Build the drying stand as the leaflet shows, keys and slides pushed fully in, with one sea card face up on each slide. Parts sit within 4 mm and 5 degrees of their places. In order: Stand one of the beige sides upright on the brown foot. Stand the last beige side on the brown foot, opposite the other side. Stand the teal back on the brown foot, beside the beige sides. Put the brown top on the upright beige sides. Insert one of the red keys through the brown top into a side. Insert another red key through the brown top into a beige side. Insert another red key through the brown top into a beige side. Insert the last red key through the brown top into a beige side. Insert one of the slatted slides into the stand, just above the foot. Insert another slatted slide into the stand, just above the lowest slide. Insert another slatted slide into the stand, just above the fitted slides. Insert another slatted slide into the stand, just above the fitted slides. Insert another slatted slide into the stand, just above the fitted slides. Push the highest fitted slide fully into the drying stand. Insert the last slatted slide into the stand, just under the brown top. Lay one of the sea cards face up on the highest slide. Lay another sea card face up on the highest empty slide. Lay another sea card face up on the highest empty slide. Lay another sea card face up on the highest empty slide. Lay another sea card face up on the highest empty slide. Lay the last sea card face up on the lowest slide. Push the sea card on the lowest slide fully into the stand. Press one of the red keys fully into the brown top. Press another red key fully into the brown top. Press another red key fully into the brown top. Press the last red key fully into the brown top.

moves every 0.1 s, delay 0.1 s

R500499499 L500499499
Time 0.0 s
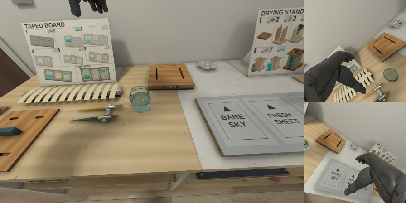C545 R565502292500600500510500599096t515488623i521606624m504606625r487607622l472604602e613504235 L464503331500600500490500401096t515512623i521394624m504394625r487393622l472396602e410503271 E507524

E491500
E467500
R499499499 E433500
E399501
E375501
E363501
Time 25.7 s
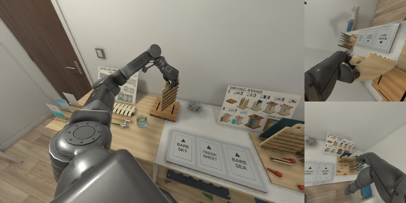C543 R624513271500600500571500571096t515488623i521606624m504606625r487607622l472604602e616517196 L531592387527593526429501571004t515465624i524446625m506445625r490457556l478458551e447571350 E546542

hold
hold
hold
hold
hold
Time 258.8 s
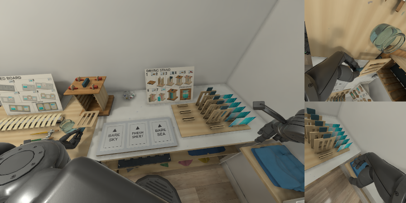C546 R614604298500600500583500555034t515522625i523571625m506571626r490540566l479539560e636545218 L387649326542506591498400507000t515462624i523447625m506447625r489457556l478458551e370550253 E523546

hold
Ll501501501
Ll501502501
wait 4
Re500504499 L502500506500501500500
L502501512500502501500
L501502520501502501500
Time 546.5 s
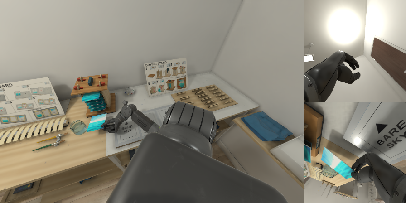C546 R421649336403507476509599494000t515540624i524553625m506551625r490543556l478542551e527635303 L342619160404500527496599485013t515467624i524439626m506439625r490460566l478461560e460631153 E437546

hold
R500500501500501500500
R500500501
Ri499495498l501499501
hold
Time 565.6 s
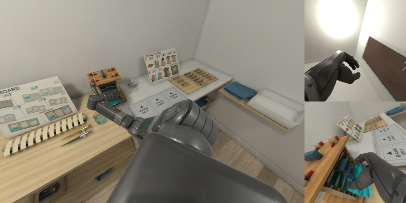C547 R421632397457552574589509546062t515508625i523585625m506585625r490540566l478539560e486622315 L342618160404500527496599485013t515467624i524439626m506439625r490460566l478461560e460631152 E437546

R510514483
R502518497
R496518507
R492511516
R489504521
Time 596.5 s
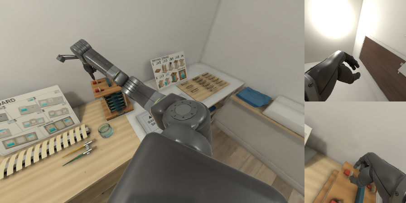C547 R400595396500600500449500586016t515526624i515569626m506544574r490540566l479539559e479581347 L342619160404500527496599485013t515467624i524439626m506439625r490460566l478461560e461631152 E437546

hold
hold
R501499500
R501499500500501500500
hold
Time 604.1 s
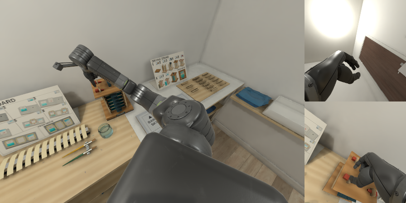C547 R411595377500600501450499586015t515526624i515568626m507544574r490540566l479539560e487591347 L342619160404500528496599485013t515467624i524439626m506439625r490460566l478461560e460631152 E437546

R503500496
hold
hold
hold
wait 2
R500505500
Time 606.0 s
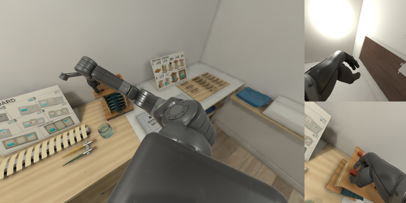C547 R411606375500600500449500586014t515526624i515567626m507544574r490540566l479539560e491598345 L342619160404500527496599485013t515467624i524439626m506439625r490460566l478461560e460631152 E437546

Rt500504500i500496500
Ri500496500
Rt500503500i500495500
Ri500496499
Rt501508498i502491497m500500498r500500498l500501498
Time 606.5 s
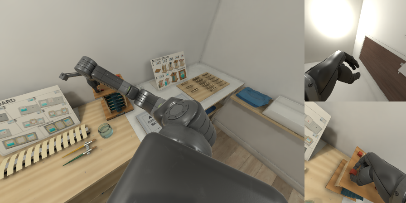C547 R412605375500600500449500586007t515531624i515561626m507544574r490540566l479539560e491598345 L342619160404500527496599485013t515467624i524439626m506439625r490460566l478461560e460631152 E437546

Rt501513496i502487495m500500497r500500497l500500497
Rt502514495l501500497
Rt502515495i502487495m500500497r500500497l501500497
Rm500500497r500500497
Rm500500497l500500498
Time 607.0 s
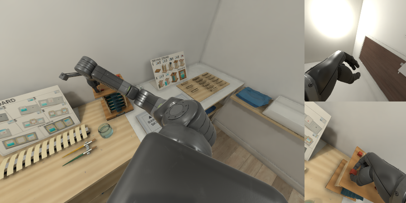C547 R412606375500600500449500586005t515532624i516559625m507544571r490540563l479539556e491598345 L342619160404500527496599485013t515467624i524439626m506439625r490460566l478461560e460631152 E437546

Rm500500497r500500497l500500498
hold
Rm500500497r500501497l500501498
hold
Rm500500497r500501498l500501498
hold
Rm500501498r499501498l500501499
R501499500
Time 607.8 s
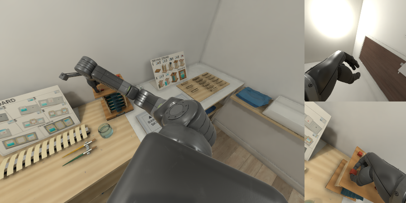C547 R412606375500600500449500586005t515532624i516559625m507545564r490541557l478541551e491598345 L342619160404500527496599485013t515467624i524439626m506439625r490460566l478461560e460631152 E437546

R502499501
Rm500500499r500502499
R502499501
R503499501
hold
hold
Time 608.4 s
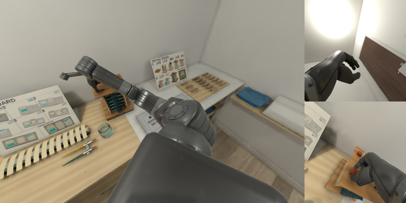C547 R412605375500600500449500586006t515532624i516559625m507545563r490543556l478541551e492598345 L342619160404500527496599485013t515467624i524439626m506439625r490460566l478461560e460631152 E437546

hold
R500499499
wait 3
Rt501507498i501493498
R500498500t500501500i500499500
Rt500499500i500501500
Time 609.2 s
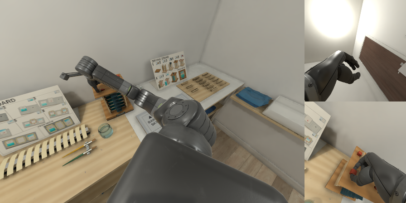C547 R412605375500600500449500586006t515531624i516560625m507545563r490543556l478541551e492598345 L342619160404500527496599485013t515467624i524439626m506439625r490460566l478461560e460631152 E437546

Rt500498500i500502500
R501499500t500498500i500502500
Rt500497500i500503500
Rt500496500i499505500m500499504r500498504l500500502
Rt500497500i499505500r500499503l500499503
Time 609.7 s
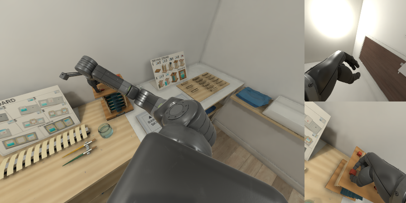C547 R412605375500600500449500586010t515529624i516563625m507545563r490543556l478541551e491598345 L342619160404500527496599485013t515467624i524439626m506439625r490460566l478461560e460631152 E437546

Rm499499508r500498507l501498506
Ri500502500r500500504
R501498500t500498500i500503500r500500504l500500503
R501491500t500492500i500507500m500501503r500500502l500500502
R501483500t500487500i500512500m500500502r500500502l500500502
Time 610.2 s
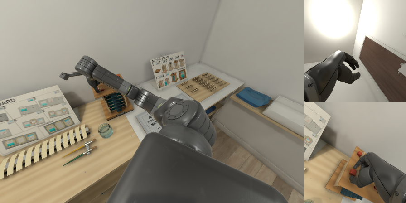C547 R412605375500600500449500586016t515526624i515569625m506543571r490542563l479539557e491598345 L342619160404500527496599485013t515467624i524439626m506439625r490460566l478461560e460631152 E437546

R503474497t501485500i500514500m500500502
R507470493m500500502r500499501
R516474484i500505500r500499501
R525483475
R531490467499500500500r500499501e520502508
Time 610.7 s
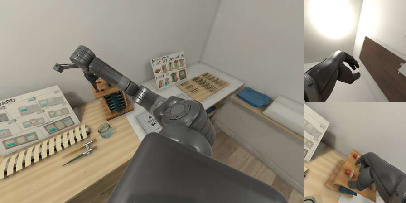C547 R417593371500600501449500586040t515509624i515584626m506544574r490541565l478539559e491595347 L342619160404500527496599485013t515467624i524439626m506439625r490460566l478461560e460631152 E437546

R533493465e534485521
R533496467r500500501e541472528
R531497470e538468525
R524499476e526475516
R516498483e517482510
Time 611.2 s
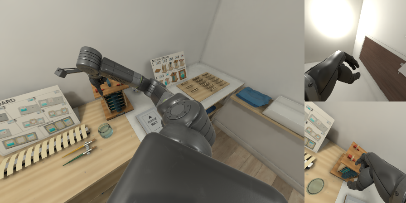C547 R431590356499600501449499586041t516509624i515584626m506544574r490540566l478539559e505586356 L342618160404500528496599485013t515467624i524439626m506439625r490460566l478461560e460631152 E437546

R508500490e509490505
Re503496502
hold
hold
hold
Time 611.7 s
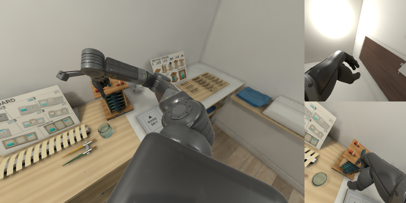C547 R435590351500600500449500586041t516509624i515584626m506544574r490540566l478539559e510581359 L342618160404500527496599485013t515467624i524439626m506439625r490460566l478461560e460631152 E437546

hold
hold
hold
R499499500
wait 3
R508499502e511494503
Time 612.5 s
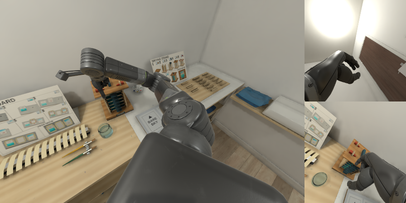C547 R435590351500600500449500586041t516509624i515584626m506544574r490540566l478539559e509581359 L342618160404500527496599485013t515467624i524439626m506439625r490460566l478461560e460631152 E437546

R518499503e525485507
R530499505e541477509
R539499506e554470508
R547499507e563465502
R551500508e572463495
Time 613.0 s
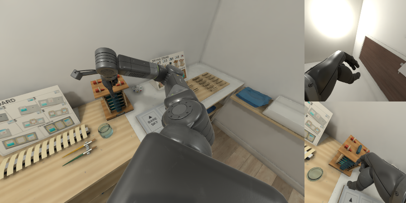C547 R450590354500600500449500586041t516509624i515584626m506544574r490540566l478539559e531569362 L342618160404500528496599485013t515467624i524439626m506439625r490460566l478461560e460631152 E437546

R552499508e576454485
R552499508e576442474
R552498508e574435461
R552499508
R552498509
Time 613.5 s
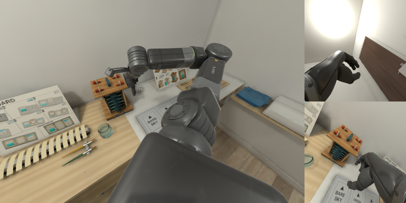C547 R477590358500600500449500586041t515509624i515584626m506544574r490540566l478539559e568541347 L342618160404500528496599485013t515467624i524439626m506439625r490460566l478461560e460631152 E437546

R551499509
R547499508
R541499507
R532499506
R523500505
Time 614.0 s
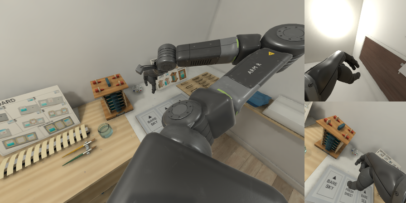C546 R500590362500600500449500586041t515509624i515584626m506544574r490540566l478539559e587527321 L341618161404500528495599485013t515467624i524439626m506439625r490460566l478461560e459631153 E437546

R511500503
hold
R499499501
hold
hold
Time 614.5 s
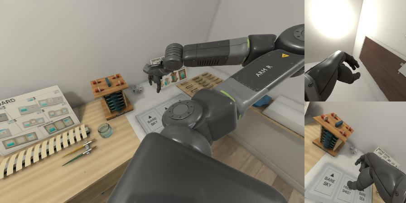C547 R503590363500600500449500586041t515509624i515584626m506544574r490540566l478539559e589527317 L341618161404500527496599485013t515467624i524439626m506439625r490460566l478461560e459631152 E437546

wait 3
R498500500
hold
R498500500
hold
hold
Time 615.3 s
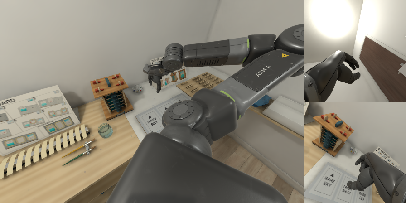C547 R503590363500600500449500586041t515509624i515584626m506544574r490540566l478539559e589527317 L341618161404500527496599485013t515467624i524439626m506439625r490460566l478461560e459631152 E437546

hold
hold
hold
hold
hold
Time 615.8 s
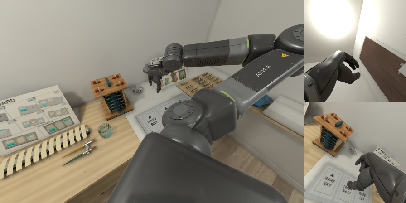C546 R503590363500600500449500586041t515509624i515584626m506544574r490540566l478539559e589527317 L341618161404500527496599485013t515467624i524439626m506439625r490460566l478461560e459631152 E437546

hold
hold
hold
hold
hold
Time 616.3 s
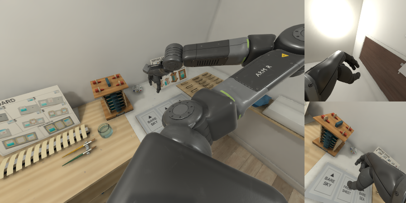C546 R503590363500600500449500586041t515509624i515584626m506544574r490540566l478539559e589527317 L341618161404500527496599485013t515467624i524439626m506439625r490460566l478461560e459631152 E437546

done
